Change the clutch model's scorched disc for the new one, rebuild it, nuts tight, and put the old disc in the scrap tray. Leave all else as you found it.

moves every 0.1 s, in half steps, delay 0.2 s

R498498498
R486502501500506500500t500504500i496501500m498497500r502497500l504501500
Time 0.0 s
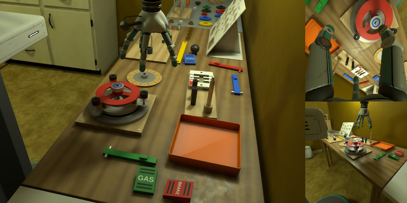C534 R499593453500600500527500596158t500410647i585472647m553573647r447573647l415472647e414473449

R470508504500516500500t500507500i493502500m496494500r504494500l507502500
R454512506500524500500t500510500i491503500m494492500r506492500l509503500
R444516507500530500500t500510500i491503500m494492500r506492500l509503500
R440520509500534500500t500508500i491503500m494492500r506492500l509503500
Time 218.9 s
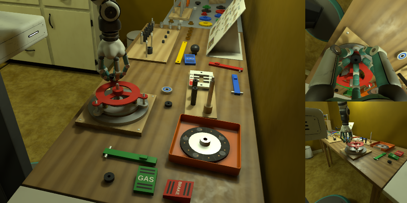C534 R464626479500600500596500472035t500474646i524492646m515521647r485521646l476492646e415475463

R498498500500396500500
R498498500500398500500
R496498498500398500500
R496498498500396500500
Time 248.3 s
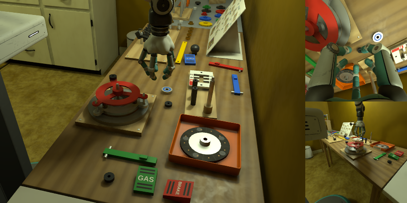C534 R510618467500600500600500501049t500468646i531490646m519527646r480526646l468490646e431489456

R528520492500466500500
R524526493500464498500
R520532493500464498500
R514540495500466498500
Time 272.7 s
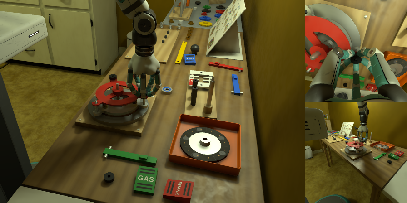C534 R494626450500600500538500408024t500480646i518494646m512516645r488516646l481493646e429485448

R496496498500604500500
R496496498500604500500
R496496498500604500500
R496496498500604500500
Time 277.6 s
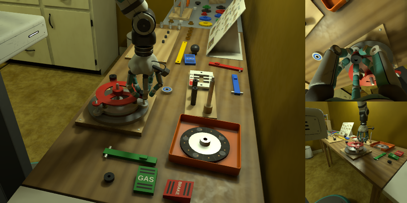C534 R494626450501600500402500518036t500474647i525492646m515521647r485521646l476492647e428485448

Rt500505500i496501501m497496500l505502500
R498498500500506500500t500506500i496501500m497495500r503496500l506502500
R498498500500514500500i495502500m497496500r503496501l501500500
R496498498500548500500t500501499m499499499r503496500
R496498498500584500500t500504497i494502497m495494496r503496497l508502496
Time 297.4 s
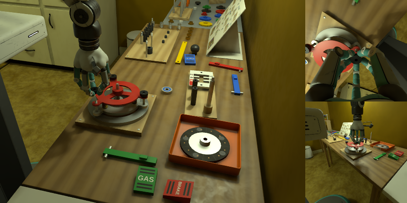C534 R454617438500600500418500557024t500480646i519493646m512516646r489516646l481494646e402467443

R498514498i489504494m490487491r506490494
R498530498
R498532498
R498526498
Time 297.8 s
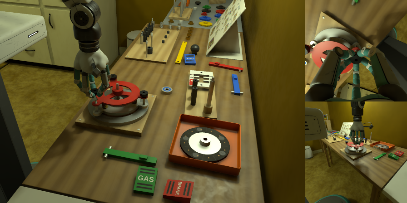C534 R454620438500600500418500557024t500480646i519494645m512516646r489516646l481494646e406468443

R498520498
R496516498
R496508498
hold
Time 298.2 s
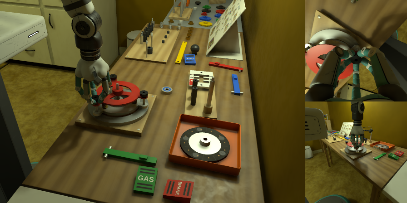C534 R454626438500600500418500557024t500480646i518494645m512516646r489516646l481494646e410471442

hold
R498502498500516500500
R498502498500538500500
R498500500500566500500i490503495
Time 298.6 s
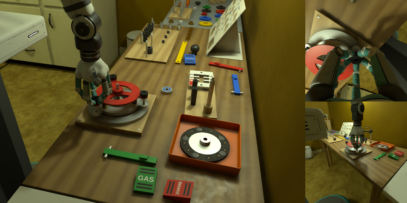C534 R454626438500600500423500564024t500480646i518494645m512516646r489516646l481494646e411471442

R498500498500590500500
R498502498500600500500
R498502498500602500500
R498500498500602500500m489488491l513505493
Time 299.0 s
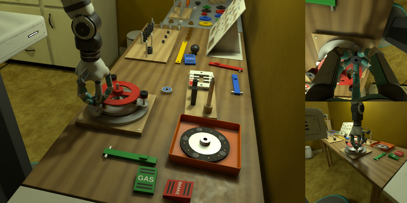C534 R454626438500600500479500598024t500480646i518494645m512516646r489516645l481494646e411471442

R498502498500604500500
R498502498500604500500
R498500498500602500500
R498500498500602500500
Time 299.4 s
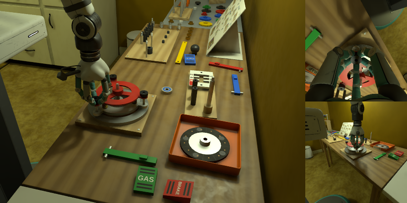C534 R454626438500600500545500589024t500480646i518494645m512516646r489516645l481494646e411471442

R498502498500604500500
R498502498502604498500
R498500498502602498500
R498500498500602500500
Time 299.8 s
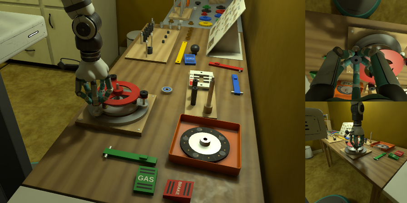C534 R454626438500600500595500532024t500480646i518494645m512516646r489516645l481494646e411471442

R498502498500602500500
R498502498500602500500
R498500498502604500500
R498500498502604500500
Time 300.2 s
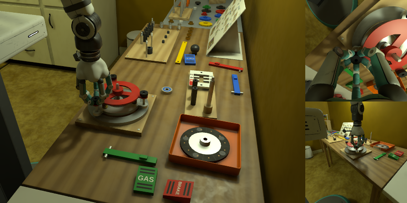C534 R454626438500600500590500457024t500480646i518494645m512516646r489516645l481494646e411471442

R498502498500602500500
R498500498500602500500
R498500498500604500500
R498502498500604500500
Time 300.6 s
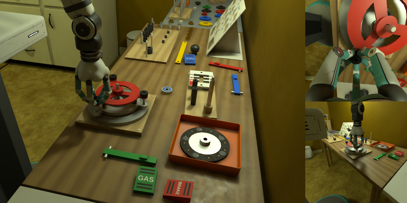C534 R454626438500600500524500403024t500480646i518494645m512516646r489516645l481494646e411471442

R498500498500602498500
R498500498500602498500
R498502498500602500500
R498500498500602500500
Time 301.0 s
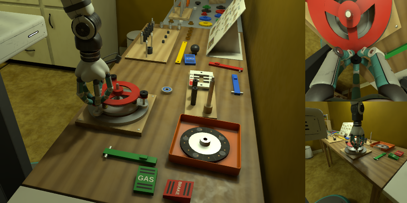C534 R454626438500600500458500409024t500480646i518494645m512516646r489516645l481494646e411471442

R498500498500602500500
R498502498500600500500
R498500498500594500500
R498500498500558500500
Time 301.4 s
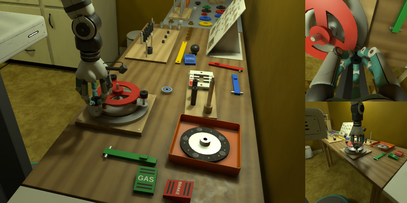C534 R454626438500600500406500465024t500480646i518494645m512516646r489516645l481494646e411471442

R498502498500520500500
hold
hold
Rt500508496i493502497m492491494r504492496l510504495
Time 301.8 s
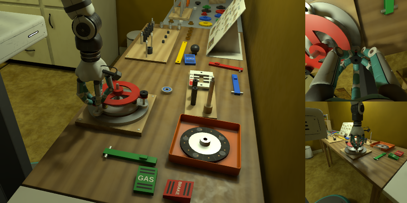C534 R454626438500600500400500491024t500480646i518494645m512516646r489516645l481494646e411471442

R498500500500496500500t500503499i497501499m497497498r502497499l503501498
R498500500500494500500t500499500i501500500m500501500r500501500l499500500
R496502498500486500500
R496502498500450500500t500499500m500500499r500500499
R498500500500414500500t500499500i501499500m501500500r499500500l499500500
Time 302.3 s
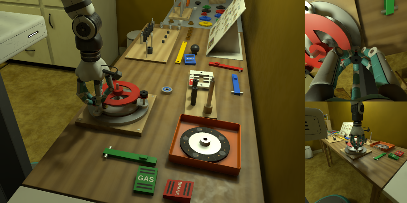C534 R454626438500600500402500481027t500479646i520494646m512518646r488517646l479493646e411471442

R498498500500398500500t500497500i502498500m502502500r498502500l498500500
R498498498500396500500i502498500r499503500l497499500
R498498498500396500500
R498498498502396500500t500498500r499502500
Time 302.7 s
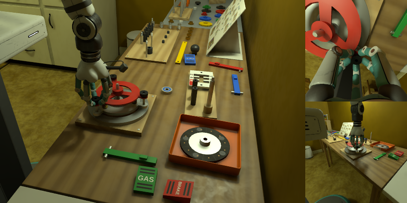C534 R454626438500600499435500424031t500476646i522492646m514519646r486519646l478493646e411471442

R498498498502396500500i501500500m501501500l499500500
R498498498500396500500i502500500l499500500
R496498498500396500500m501501501r499501501
R496496498500396500500
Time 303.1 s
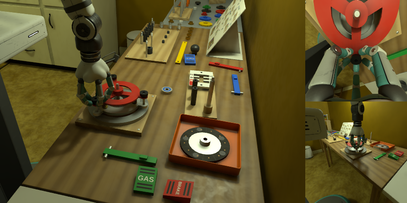C534 R454626438500600500509500400035t500474646i524492646m515520646r486521646l476492646e411471442

R498498498500396500500i501500501
R498498500500396500500t500499500
R498498500500398500500
R498498498500398500500
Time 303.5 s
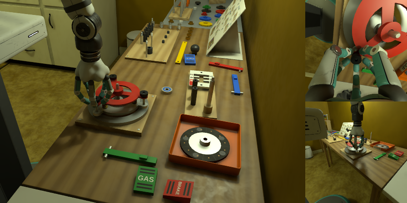C534 R454626438500600500577500437037t500474646i525492647m515521647r485522647l476492646e411471442

R498498498500396500500
R498498498500396500500
R496498498500396500500
R496498498500396500500
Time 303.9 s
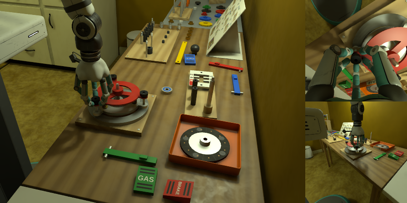C534 R454626438500600500598500520037t500474646i526492647m515521647r485522647l476492646e411471442

R498498498500396500500
R498498498500396500500
R498498500500396500500
R498498500500396500500
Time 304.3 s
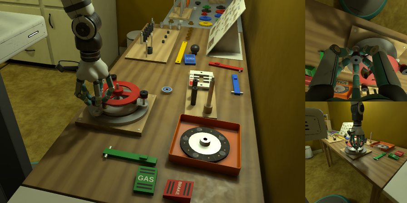C534 R454626438500600500562500578037t500473646i525492647m515521647r485522647l476492646e411471442

R498498498500396500500
R498498498500398500500
R498498498500398500500
R496498498500396500500
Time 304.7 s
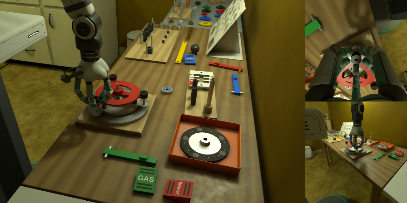C534 R454626438500600500478500598037t500473646i525492647m515521647r485522647l476492646e411471442

R496498498500396500500
R498498498500396500500
R498498498500396500500
R498498500500424498500
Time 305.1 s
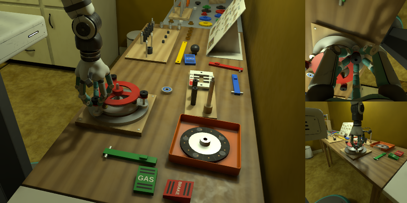C534 R454626438500600500421500561037t500473646i525492647m515521647r485522647l476492646e411471442

R498498500500466498500
hold
hold
R498498498502502500500t500501501i497501500m499498500r501498500l501500501
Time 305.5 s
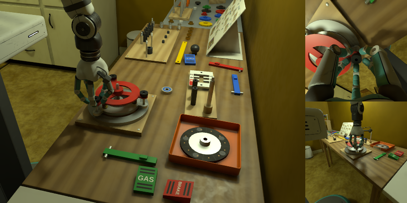C534 R454626438500600499405501530037t500473646i525492647m515521647r485522647l476492646e410471442

R496498498502504500500t500504501i494502500m497496500r503495500l504501501
R496498498500506500500t500505500m497496500l504501500
R498498498500514500500t500506500i494502500m497495500r503495500l506502500
R498498498500548500500t500502499i497501499m498498499r501498499l503501499
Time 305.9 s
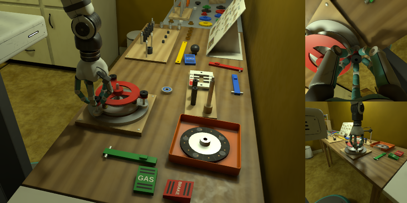C534 R454626438500600500406500533028t500478647i521493647m513518647r487518647l479493647e410471442

R498498498500584500500t500504497i492502495m496495496r504495496l506502496
R498500500500600500500t500507496i489504493m493492494r506491494l511502494
R498498500500604500500t500508496i487505492m492490493r508489493l513503493
R498496498500604500500t500508496i486506492m492490493r508489493l514503493
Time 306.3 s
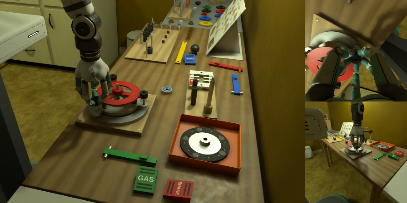C534 R454626438500600500443500582024t500480646i520493646m512516646r488516646l481494646e411471442

R498498498500604500500t500508496
R498496498500604500500l514502493
R498496498500604498500
R498496498500604498500
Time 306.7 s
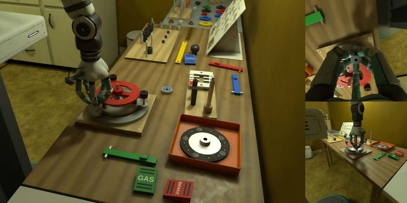C534 R454626438500600500509500600023t500480645i519493646m512515645r489516646l481495646e411471442

R498496498502604500500
R498496498502604500500
R498496500500604500500
R498496500500604500500
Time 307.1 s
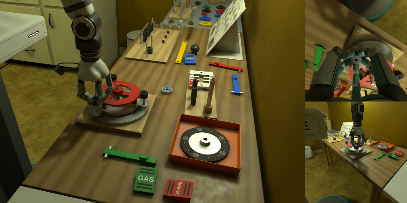C534 R454626438500600500578500563023t500480645i519493646m512515645r489516646l481495646e411471442

R498496498500604500500m491491494l514501493
R496496498500604500500
R496496500500604500500
R498496498502604498500
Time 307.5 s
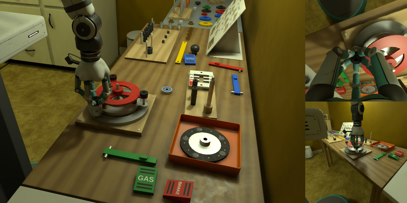C534 R454626438500600500599500489023t500480645i519494646m512516646r488516646l481494646e411471442

R498496498502604498500
R498496500500604500500
R498496500500604500500
R498496500500604500500
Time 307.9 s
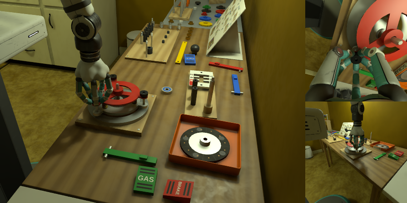C534 R454626438500600500561500421023t500480645i519494646m511516646r488516646l481494646e411471442

R498496500500604500500
R498496500500604500500i487506493l515501492
R498496500500604498500
R498496498500604498500
